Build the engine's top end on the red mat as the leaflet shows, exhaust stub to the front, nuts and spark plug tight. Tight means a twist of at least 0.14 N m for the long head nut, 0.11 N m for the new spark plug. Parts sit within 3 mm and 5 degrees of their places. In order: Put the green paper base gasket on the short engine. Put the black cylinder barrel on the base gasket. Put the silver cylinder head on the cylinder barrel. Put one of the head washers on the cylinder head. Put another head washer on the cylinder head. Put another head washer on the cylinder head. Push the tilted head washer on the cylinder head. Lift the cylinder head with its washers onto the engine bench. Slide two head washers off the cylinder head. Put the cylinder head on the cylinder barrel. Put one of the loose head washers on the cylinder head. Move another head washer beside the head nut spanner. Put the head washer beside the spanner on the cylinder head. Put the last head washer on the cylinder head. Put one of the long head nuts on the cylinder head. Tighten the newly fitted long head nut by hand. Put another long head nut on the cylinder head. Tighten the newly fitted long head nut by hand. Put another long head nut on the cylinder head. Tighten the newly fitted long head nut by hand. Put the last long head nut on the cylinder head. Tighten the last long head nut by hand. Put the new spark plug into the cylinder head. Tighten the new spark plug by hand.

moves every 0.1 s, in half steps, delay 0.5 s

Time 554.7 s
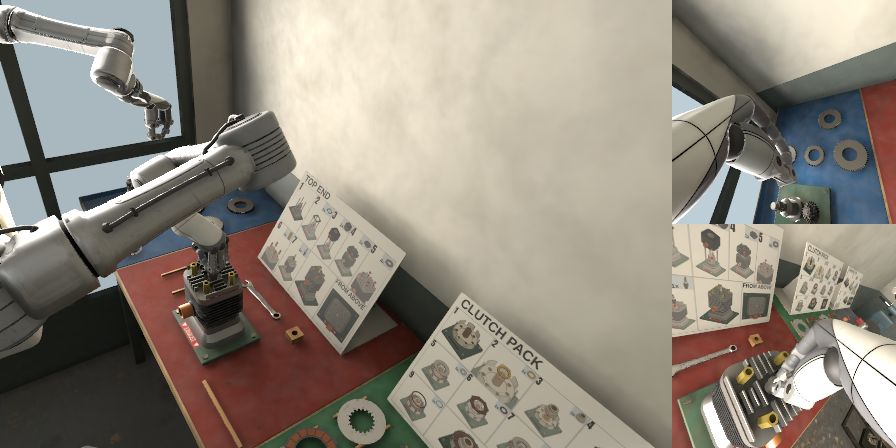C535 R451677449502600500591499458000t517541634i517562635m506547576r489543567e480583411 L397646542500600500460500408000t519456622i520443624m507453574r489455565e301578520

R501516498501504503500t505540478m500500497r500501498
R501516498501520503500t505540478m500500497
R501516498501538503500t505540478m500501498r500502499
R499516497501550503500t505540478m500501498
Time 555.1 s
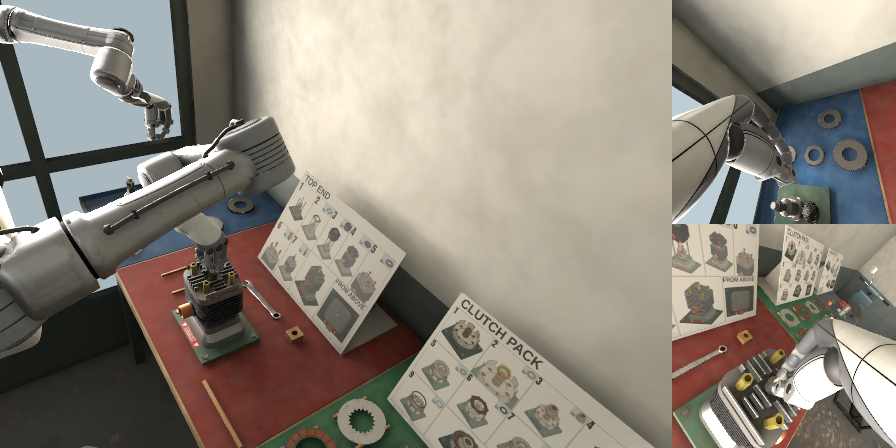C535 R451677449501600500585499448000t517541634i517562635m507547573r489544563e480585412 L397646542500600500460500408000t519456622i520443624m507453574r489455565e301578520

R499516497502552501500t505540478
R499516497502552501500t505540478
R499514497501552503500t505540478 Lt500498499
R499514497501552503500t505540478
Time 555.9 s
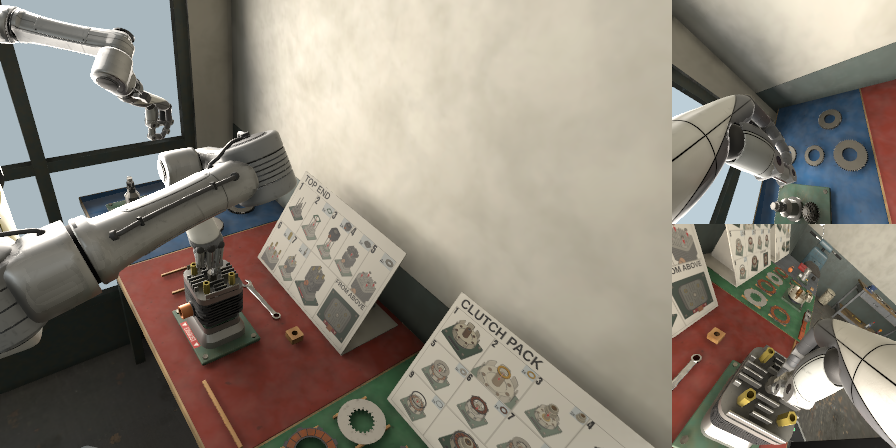C535 R451677449502600499549498413000t517541634i517562635m507548568r489547560e482591412 L397646542500600500460500408000t519455622i520442624m507453574r489455565e301578520

R500514496504552502500t505540478
R499514497502552501500t505540478
R499514497502552501500t505540477
R499514497502552501500t505540478
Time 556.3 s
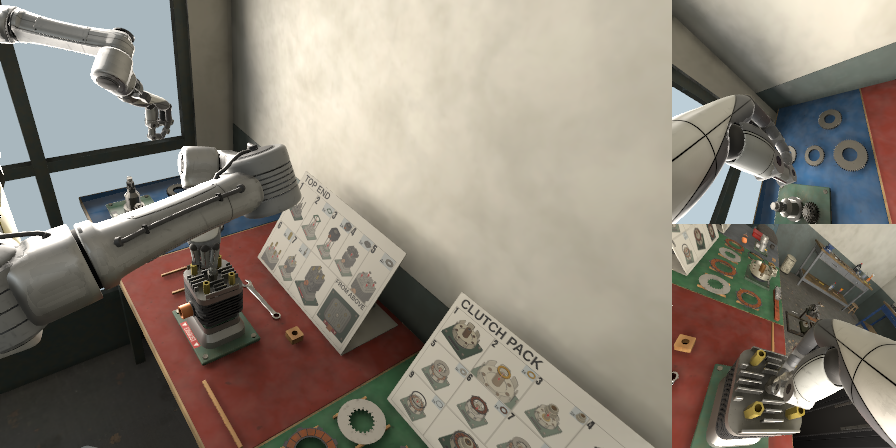C535 R451677449502600499514498401000t517541634i517562635m507548568r489547560e484596410 L397646542500600500460500408000t519455622i520442624m507453574r489455565e301578520

R499514497502552501500t505540478e519520476
R499514497502552501500t505540478e520516474
R499514497503552499500t505540478
R499514497503554499500t505540478
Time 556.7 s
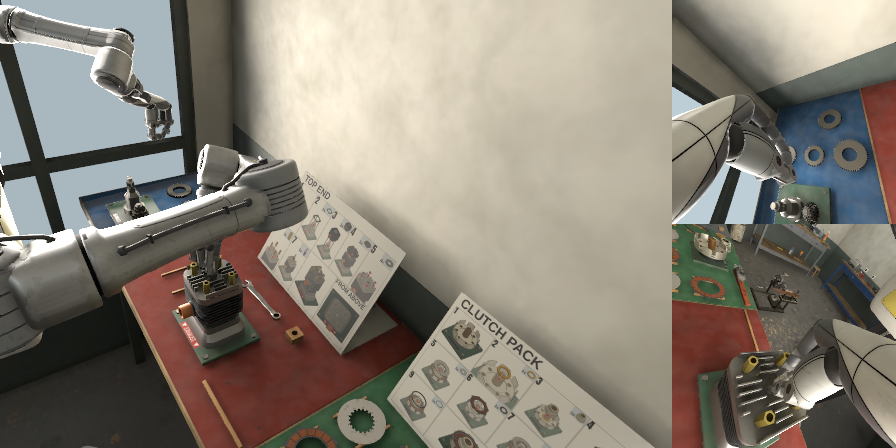C535 R451677449501600498482499402000t517541634i517562635m507548568r489547560e487599407 L398646542500600500460500408000t519455622i520442624m507453574r489455565e301578520

R499514497504554502500t505540478
R499514497504552502500t505540478
R499514497503552499500t506540478
R499514497501552498500t506540478
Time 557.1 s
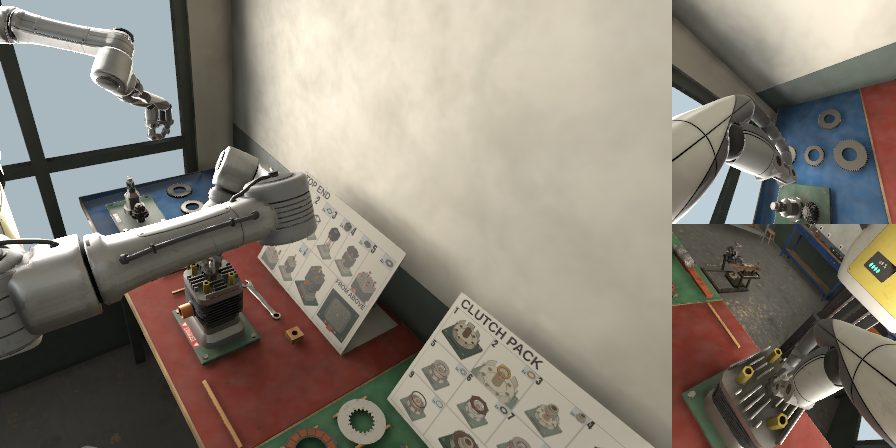C535 R452677449501600498448499415000t517541634i517562635m507548568r489547560e491601402 L398646542500600500460500408000t519455622i520442624m507453574r489455565e301578520

R499514497502552501500t506540477
R499514497502554501500t505541477
R499514497503554499500t505541477
R499514497501554498500t505541477
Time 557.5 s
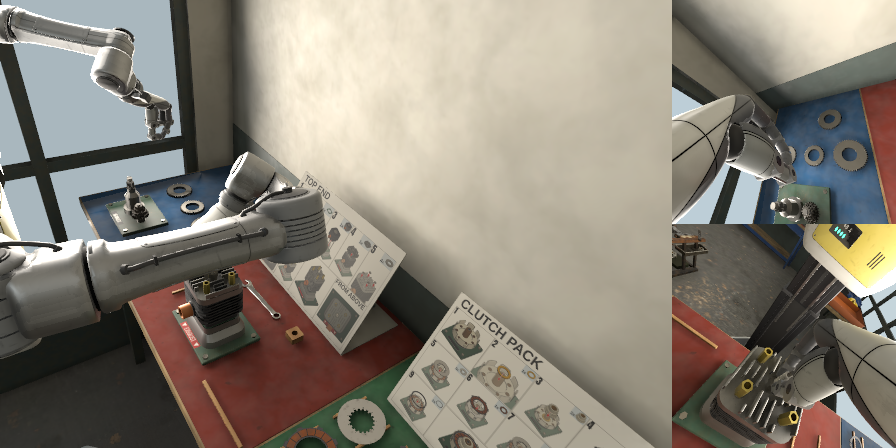C535 R452677449500600499418500443000t517541634i518562635m507548568r489547560e497603392 L398646542500600500460500408000t519455622i520442624m507453574r489455565e301578520

R499514497500554500500t506541477
R501514498502554501500t506542477
R501514498503554499500t506542477
R500500500500494500500t506542477 Lt500499499
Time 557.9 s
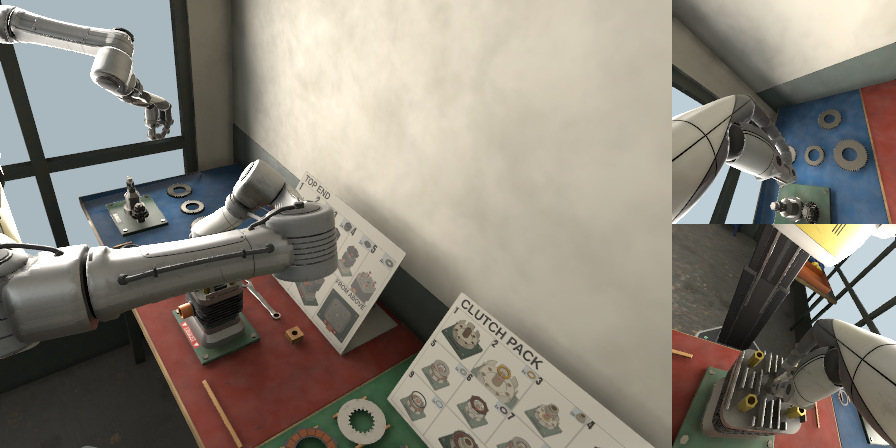C535 R452677449500600499403500477000t517540634i518561634m507548568r489547560e502604383 L398646542500600500460500408000t519455622i520442624m507453574r489455565e301578520

Rt506542477
Rt505541478i507463478
Rt505541478
Rt505540478
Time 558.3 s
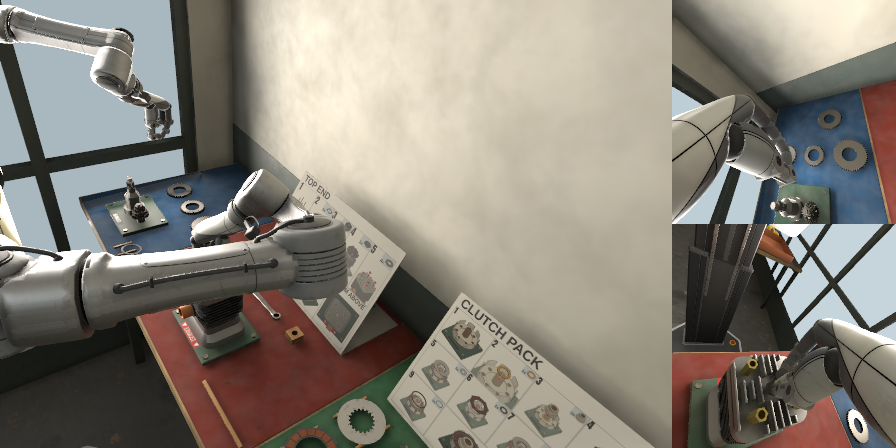C535 R451677449500600499401500513000t517539634i519561634m507548568r489547560e505602374 L398646541500600500460500408000t519455622i520442624m507453574r489455565e301578520

Rt505540478i507462477 Lt500498500
R498498499500500500500t505540478
Rt505540478
Rt505540478
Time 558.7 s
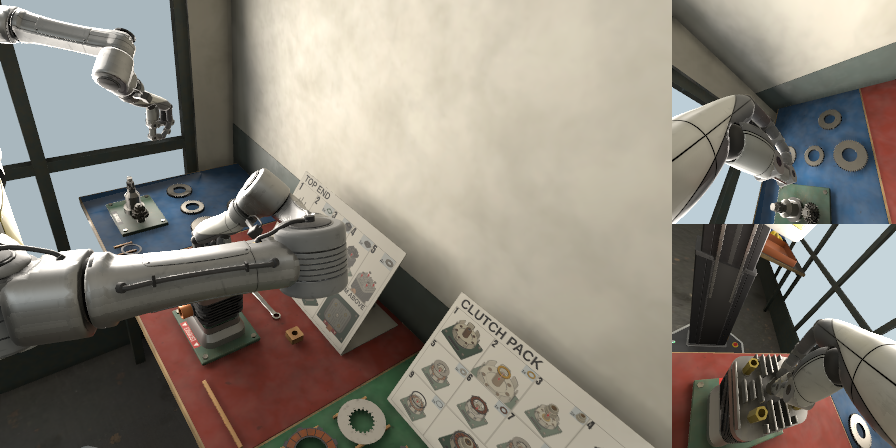C535 R452677449499600498400499501000t517540634i518562635m507548567r489547560e504603377 L398646542500600500460500409000t519456622i520443624m507453574r489455565e301578520

Rt505540478i507462477
Rt504536482i506465480
R498500499t501518494i502483493
R497500501501498498500t500499500i500501500
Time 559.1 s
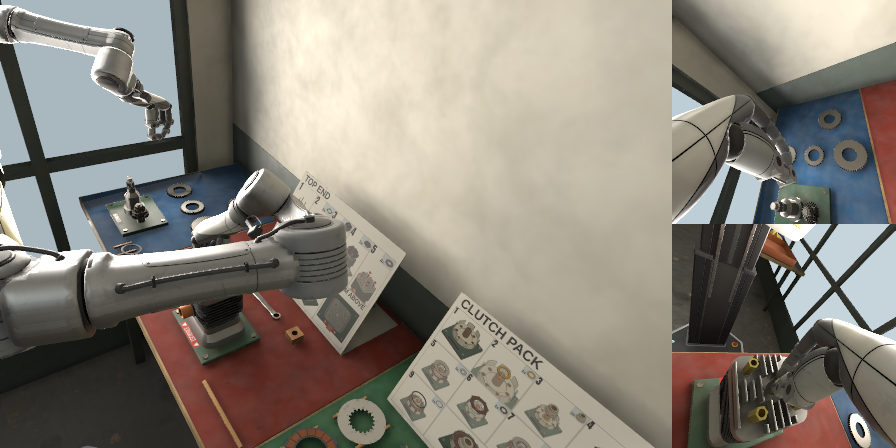C535 R452677449499600498400499501000t517541634i518562635m507548567r489547560e504603377 L398646542500600500460500408000t519456622i520443624m507453574r489455565e301578520

R496500503
R497498505501498498500
R497496505502488501500t500500499i500501500
R497496501502472501500t500500499i500502500
R499496497502450501500t500498499i500504500 Lt500498499
R497498496500428500500i500502500
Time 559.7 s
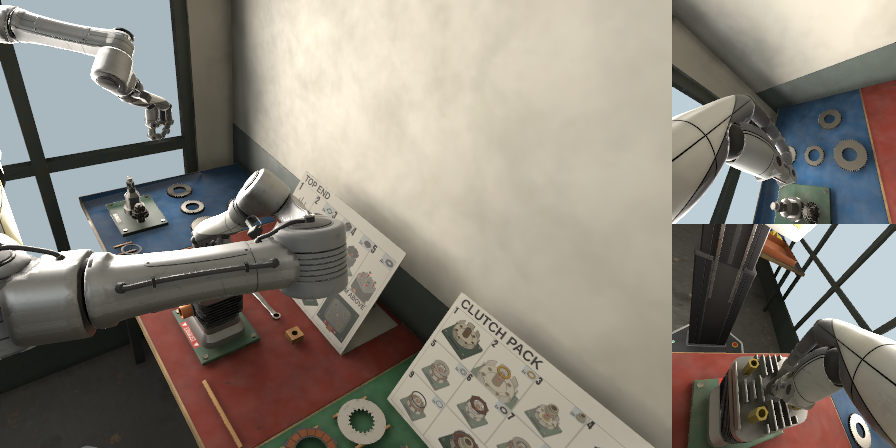C535 R452677449499600498400499501000t517539634i518562635m507548567r489547560e504603377 L398646542500600500460500408000t519456622i520443624m507453574r489455565e301578520

R497498496500416500500m500500501r500499501
R496498498500412500500t500498500i499500500m500499505r500498505
R499498497500412500500t500498501r500499506
R499498497500412500500i499501501m500499508r500499506
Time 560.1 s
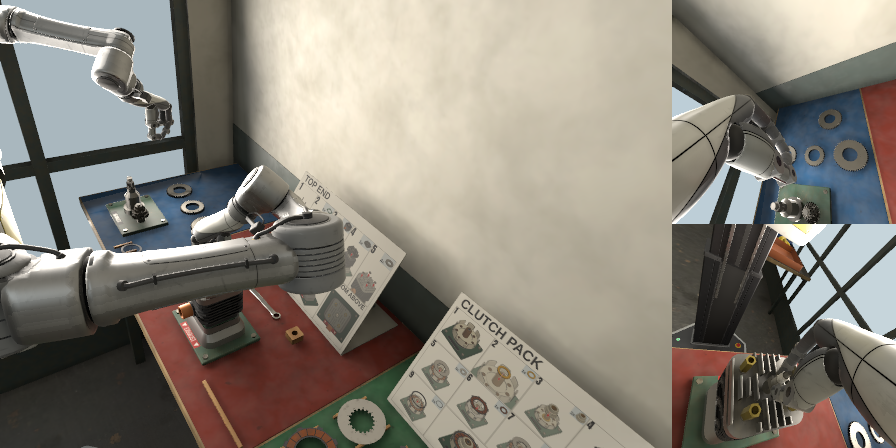C535 R451677450499600499400499491003t516537634i518564635m507548567r489547560e503604380 L398646542500600500460500408000t519456622i520443624m507453574r489455565e301578520

R498498495500436500500m500500505r500499505
Rm500501504r500498505 Lt500498499
Rm500500502
R502500496m500499503
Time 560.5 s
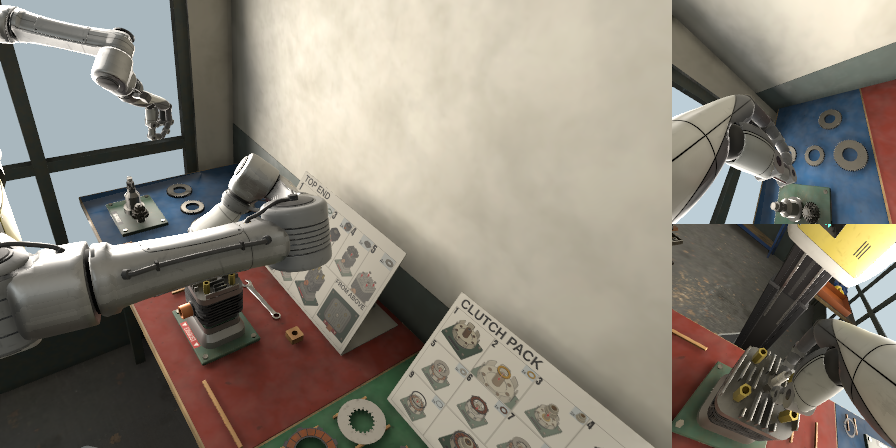C535 R451677450499600499425499434006t516535633i518566635m507547570r489545563e495604396 L398646542500600500460500408000t519456622i520443624m507453574r489455565e301578520

Rt500501500i500498500m500500503
Rt501504500i500494500
R500498496t501505500i500494500
R500498496500502500500t501505500i500498499
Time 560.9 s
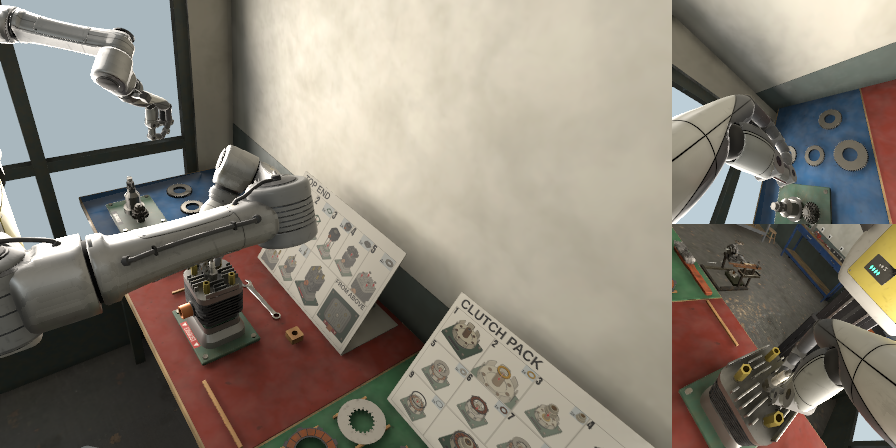C535 R451676450499600499453499412007t516533634i517567636m507547576r489544570e492602401 L397646542500600500460500408000t519456622i520443624m507453574r489455565e301578520

Rt501504500i500499499
R501500498500502500500t501504500
R499500497500502500500t500502500
R500502496500514500500t501510496i502486495m500500499r500500499
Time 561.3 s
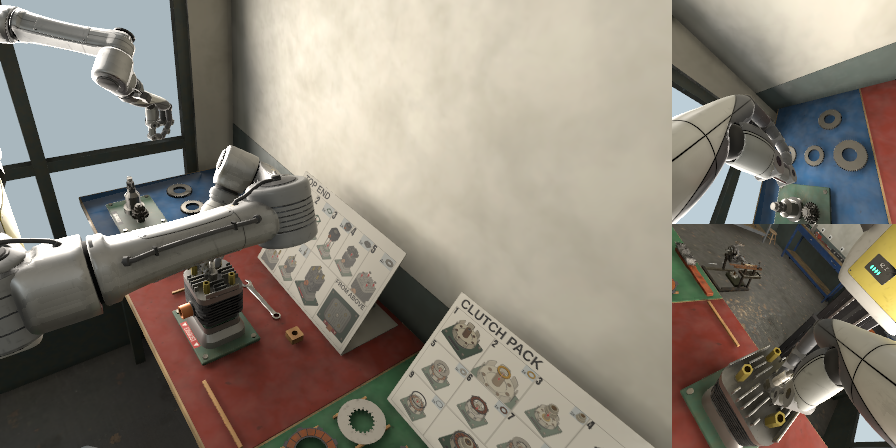C535 R451677450499600499453499412005t516535634i517566636m507547580r489543571e491602401 L398646542500600500460500408000t519456622i520443624m507453574r489455565e301578520

R500504496500528500500t503525488i506471487m500500496r500500497
R500506496500536500500t505538479i509460477
R502508496501538498500t505539478m500500497r500500497
R502510496501540498500t505539479m500500497r500500497
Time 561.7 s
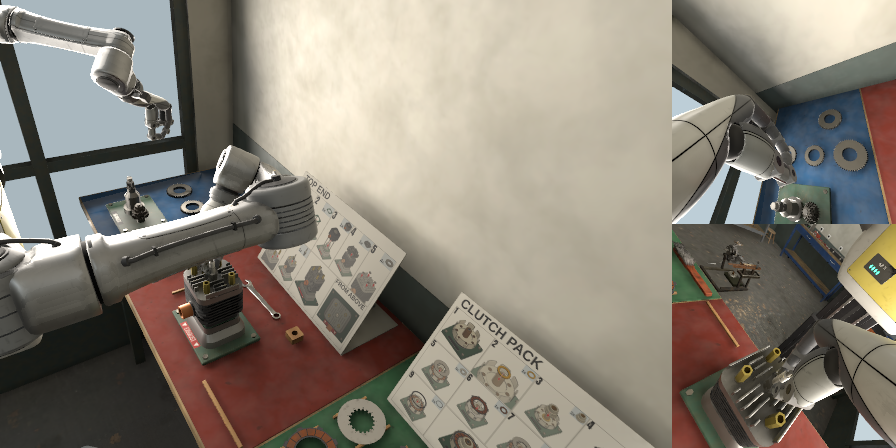C535 R451677450499600499452498412000t517540635i517565636m507547580r489543571e492602401 L398646542500600500460500408000t519456622i520443624m507453574r489455565e301578520

R502514496500542500500t505539478m500500497r500500497 Lt500497500
R502514496500530500500t505539479m500500497r500500497
Rt505539478i508462477m500500497r500501497
R503514495501504498500t505539479m500500497r500501497
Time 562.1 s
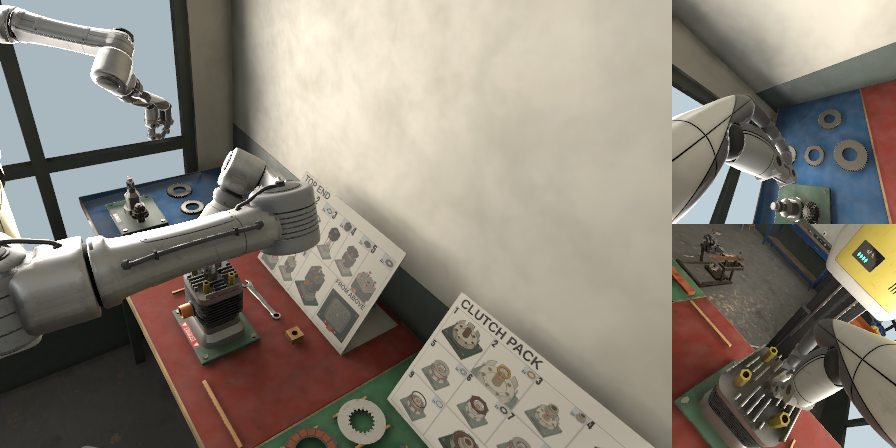C535 R451677450499600498436498423000t517541634i517562635m507548577r489543568e494604397 L397646542500600500460500408000t519456622i520443624m507453574r489455565e301578520

Rt505539479m500500497r500501497
R503514495503504499500t505539479m500500497r500501498
R503514495503516499500t505539479m500500497 Lt500498499
R503514495501534498500t505539479m500501498r500502499
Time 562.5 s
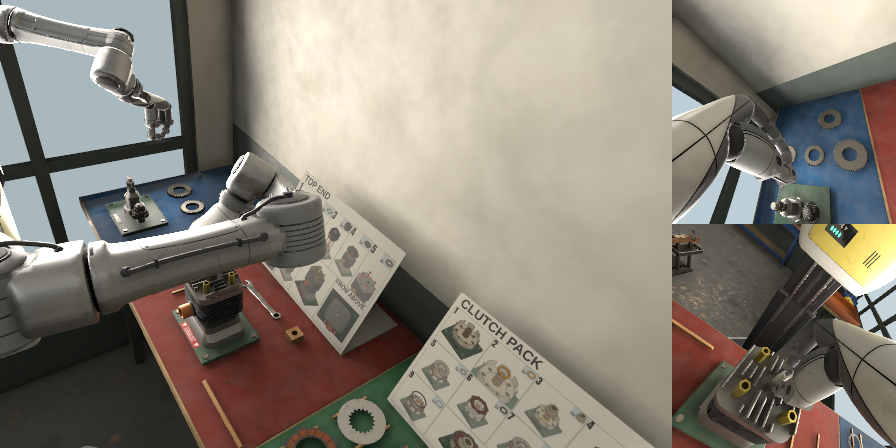C535 R451677450499600498420498440000t517541634i518561635m507548573r489543565e497605393 L397646542500600500460500408000t519455622i520442624m507453574r489455565e301578520

R504514493501546498500t505539479
R504514493500550500500t505538478i508464478e520504461
R505514491500550500500t505538479e521502459
R504512488500550500500t505538479e521506459
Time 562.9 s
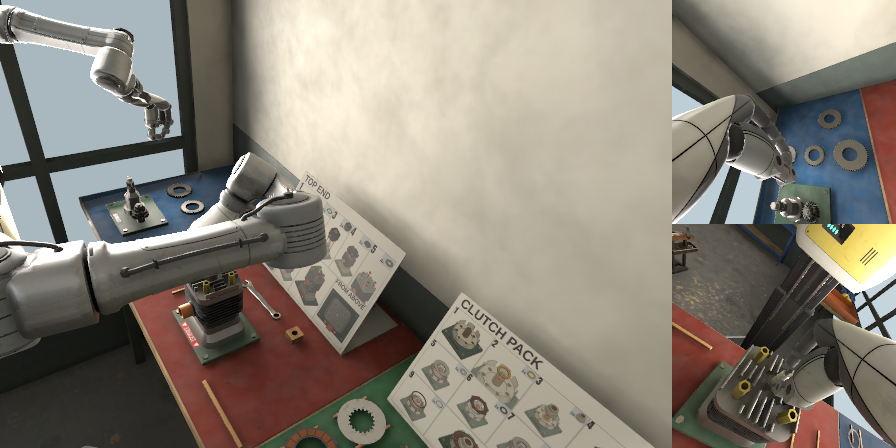C535 R451677450499600498420498441000t517541634i518561635m507548570r489545562e497605393 L397646542500600500460500408000t519455622i520442624m507453574r489455565e301578520

R504512488499550497500t505538479
R500498496500488500500t505538479
Rt505538479
Rt505537479i508464478
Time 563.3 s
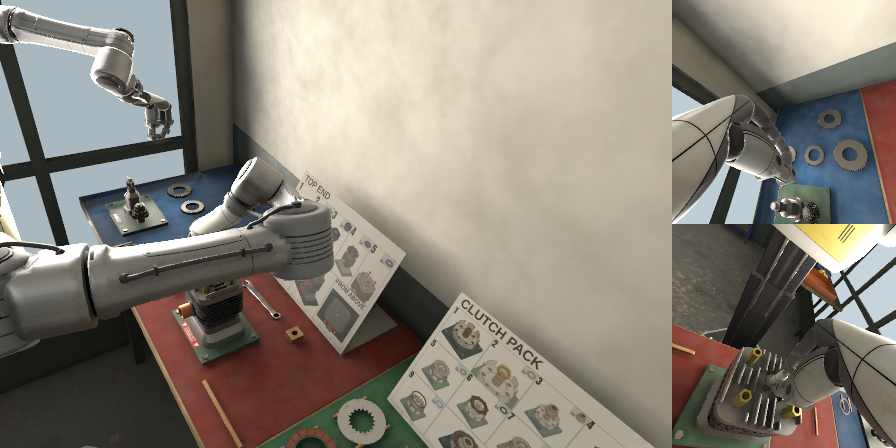C535 R451677451499600498405499469000t517542633i518559634m507549568r489546561e501605385 L397646542500600500460500408000t519455622i520442624m507453574r489455565e301578520

Rt505537479
Rt505537479 L499496493
Rt505537479 Lt500499499
R500498496500500500500t505537479
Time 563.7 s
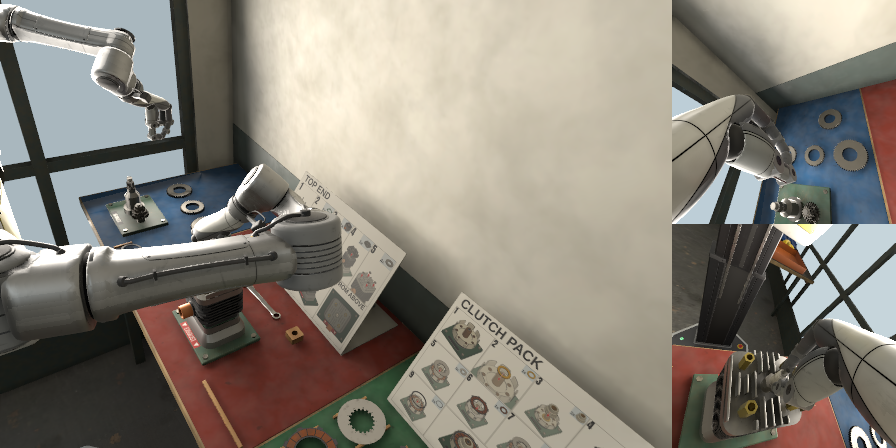C535 R451677451499600498401499484000t517542633i518560634m507549568r489546560e502605382 L398646542500600500460500408000t519455622i520442624m507453574r489455565e301577520

Rt505537479
Rt505537479
Rt505537479
R499498497500500500500t505537479
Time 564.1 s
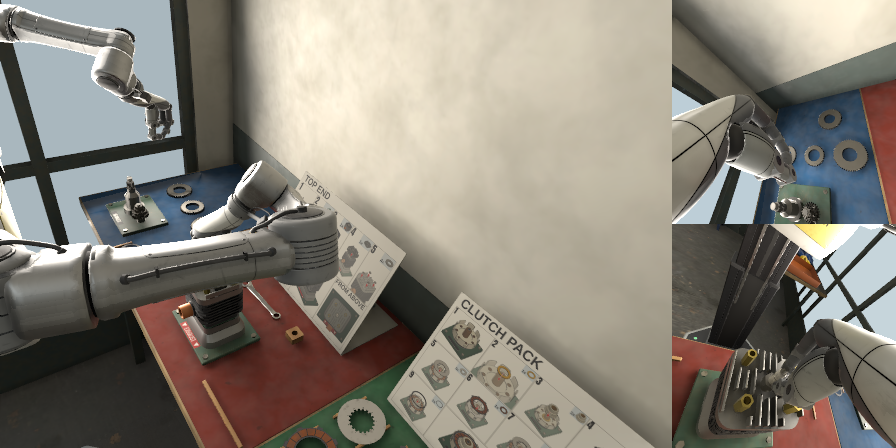C535 R451677451498600498403498476000t517543633i518559634m507549568r489546560e501605384 L398646542500600500460500408000t519455622i520442624m507453574r489455565e301577520

Rt505537479 Lt500498499
Rt505537479
Rt505537479
Rt505536480
Rt503528486i506473485m500499502r500499501 Lt500502500i500498499m500500501r500500501
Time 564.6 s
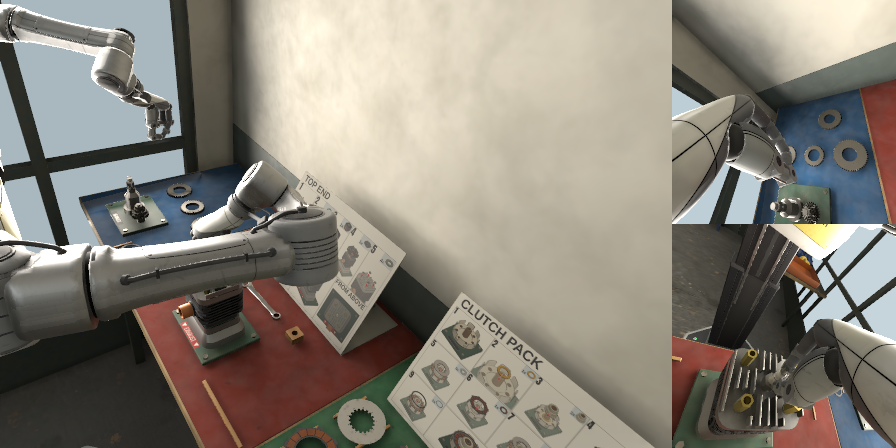C535 R451677451498600498403498476000t517543633i518559634m507549568r489546560e501605384 L398646542500600500460500408000t519456622i520443624m507453574r489455565e301577520

Rt499505497i501495496m500498504r500498505 Lt498513501i499487501m500500502r500501504
Rt497484501i499515501m500497508r500497510 Lt496521500i497479500m500500502r500501506
Rt496478502i498520502m500499509 Lt497519500i497481500m500500502
Rt496477501i498521502r500499506 Lm500500505
Rt498490500i499509500m499501504
Rt500499500i500501500
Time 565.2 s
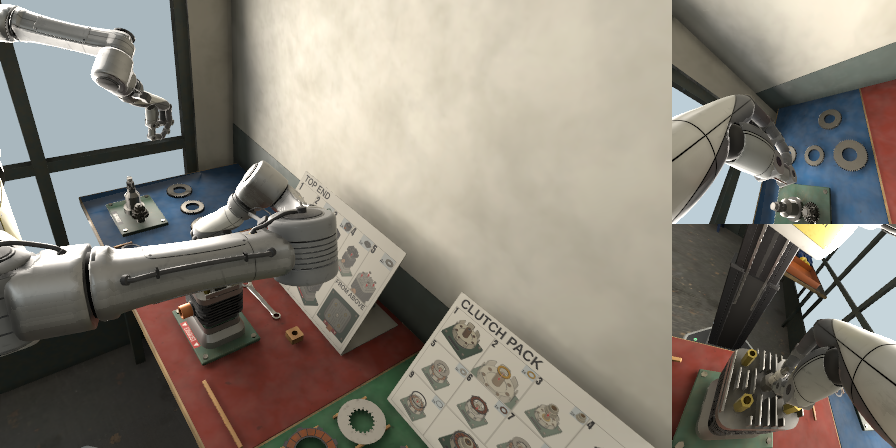C535 R451677451498600498403497476000t517543633i518559634m507548569r489546561e501605385 L398646542500600500460500408000t518457622i520441623m507453574r489456566e301577520

Li500501500
R500492496m500500501 Lt500499500
R499484493501500498500
R499472493
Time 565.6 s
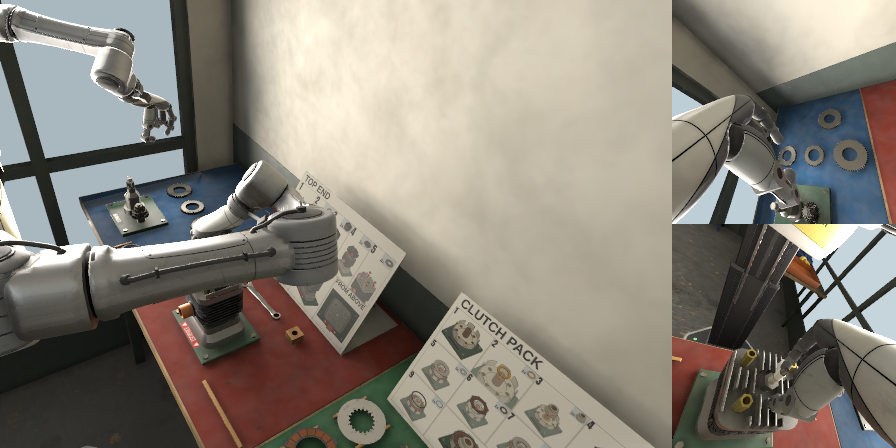C535 R451677451498600498403497476025t514521634i516579635m507547578r489543571e501605385 L397646542500600500460500408024t515477622i517420623m507453579r489456571e301577520

R499464493
R502456488500496500500
R508454477500490500500
R517458450500478500500
R528462420500464500500
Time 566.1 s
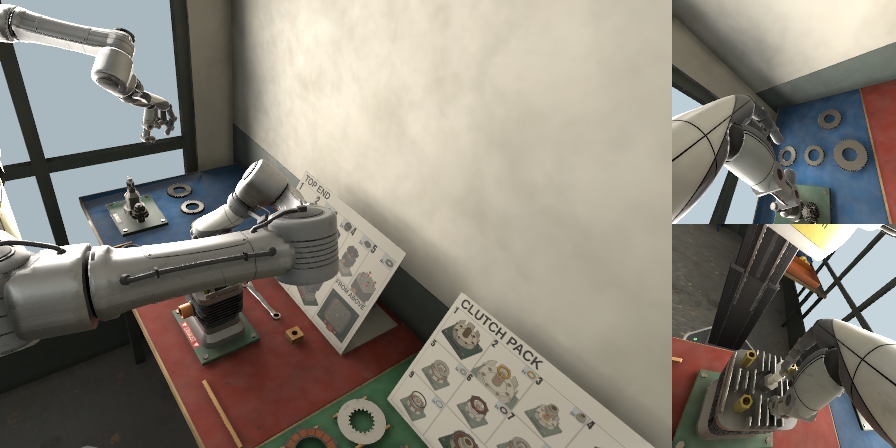C535 R451675451499600498403498476024t514522634i516579636m507547580r489543572e501603384 L398646542500600500460500408024t515477622i517421623m507453580r489456571e301577520

R538464398500454500500
R540466388500448500500
R542468384500444500500
R542468384498444499500
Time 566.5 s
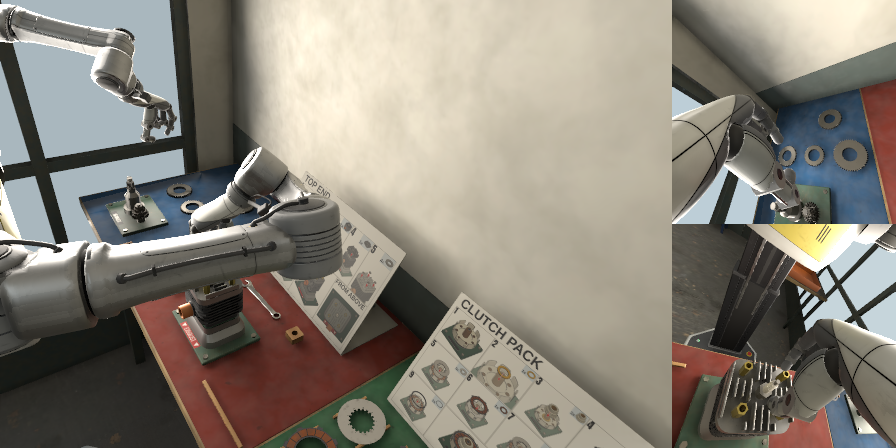C535 R452668449499600499404499473024t514522634i516579636m507547580r489543572e502599382 L398646542500600500460500408024t515477622i517421623m507453580r489456571e301577520

R542468384498444499500
R541468386498444499500e503462425
R537472400498446499500e498466438
R528478420496446498500
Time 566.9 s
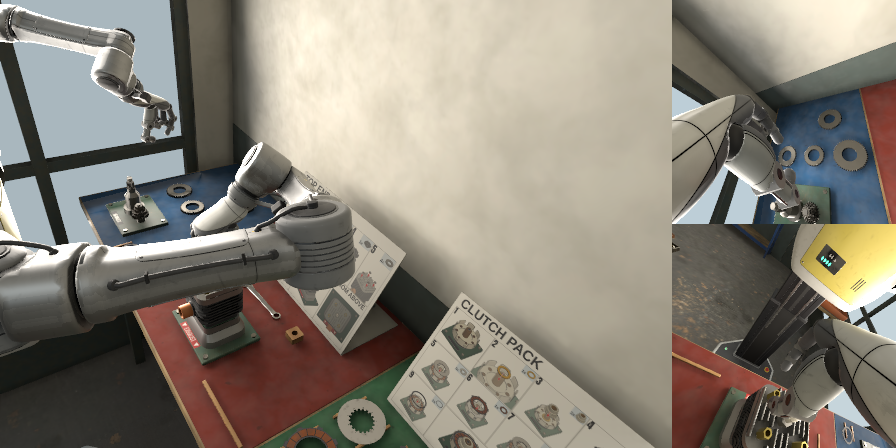C535 R459660430499600500416499446024t514522634i516579636m507547580r489543572e506593370 L398646542500600500460500409024t515477622i517421623m507453580r489456571e301577520

R518486448496454498500e496476482
R510492472498466499500e492468498
R504496488498480499500e495476506
Re497492510
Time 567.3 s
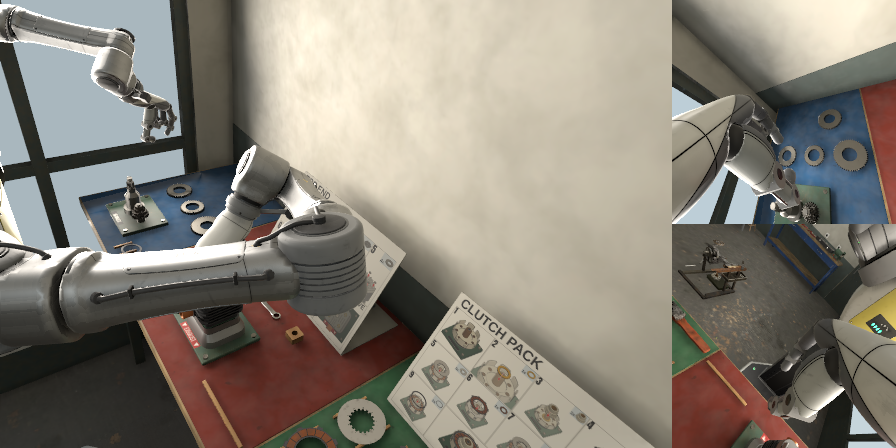C535 R469653405500600502448501415024t514523634i516579636m507547580r489543572e507585350 L398647542500600500460500408024t515477622i517421623m507453580r489456571e301577520

hold
hold
hold
hold
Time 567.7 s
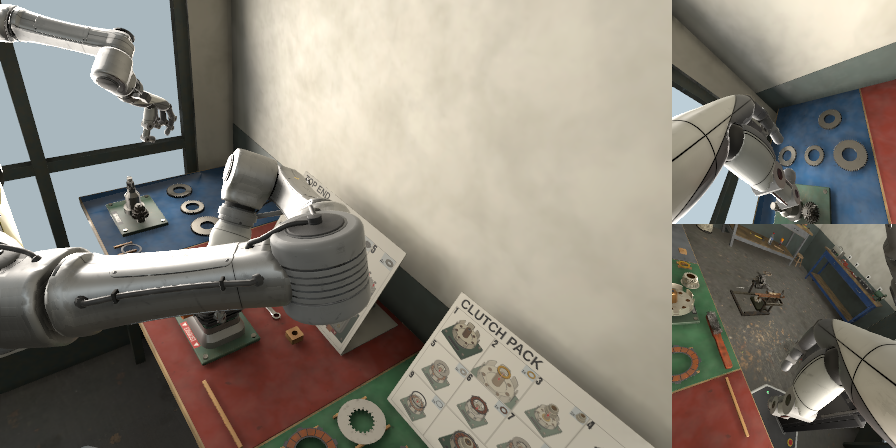C535 R472650395500600501474501403024t514523634i516579636m507547580r489543572e506579347 L398646542500600500460500408024t515477622i517421623m507453580r489456571e301577520

hold
hold
hold
hold
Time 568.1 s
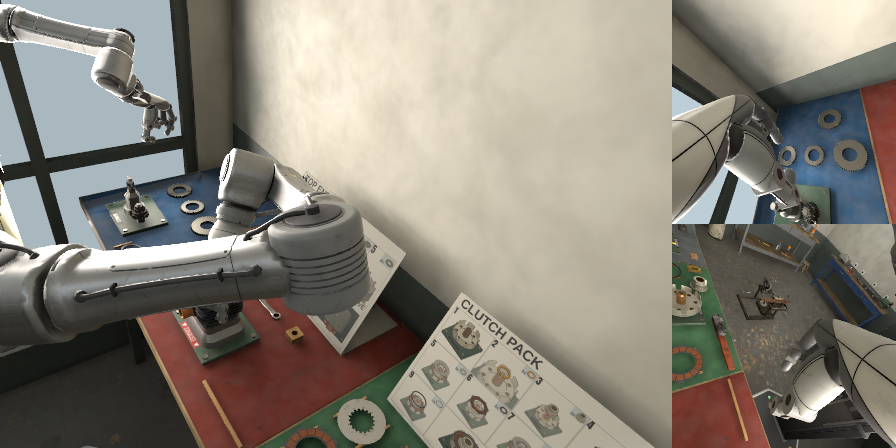C535 R472650395500600500476500403024t514523634i516579636m507547580r489543572e506579347 L398647542500600500460500408024t515477622i517421623m507453580r489456571e301577520

hold
hold
hold
hold
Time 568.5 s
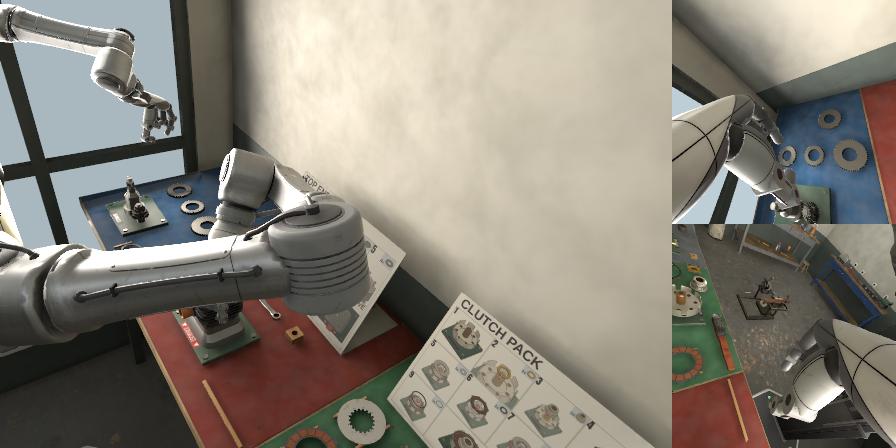C535 R472650395500600500476500403024t514523634i516579636m507547580r489543572e506579347 L398646542500600500460500408024t515477622i517421623m507453580r489456571e301577520

hold
hold
hold
hold
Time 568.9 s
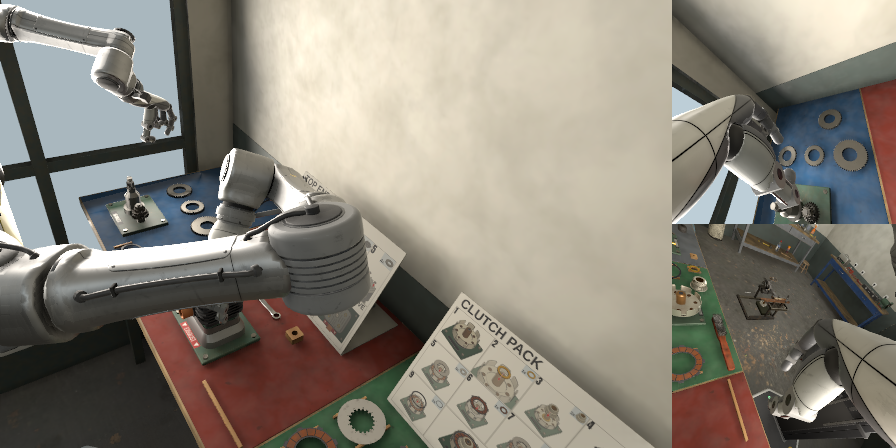C535 R472650395500600500476500403024t514523634i516579636m507547580r489543572e506579347 L398646542500600500460500408024t515477622i517421623m507453580r489456571e301577520

done
